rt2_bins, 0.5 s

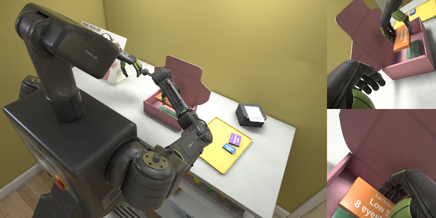R 553 70 923, 0 1 -100, 100 3 0, 53, tips 15 12 124, 21 80 125, 4 80 126, -12 79 121, -28 77 109. L 550 317 967, 9 -19 -98, -43 88 -21, 52, tips 15 -13 124, 21 -80 125, 4 -80 125, -13 -81 122, -27 -83 109. Base. Camera -123 -347 1565, 62 41 -67, 59 -80 7

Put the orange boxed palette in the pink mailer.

0 129 128 79 128 128 128 153 128 128 128 128 128 128 128 128 128 128 128 128 128 128 128 128 128 128 128 128 128 118 128 128 128 128 128 128 128 128 128 128 128 128 128 128 128 128 128 128
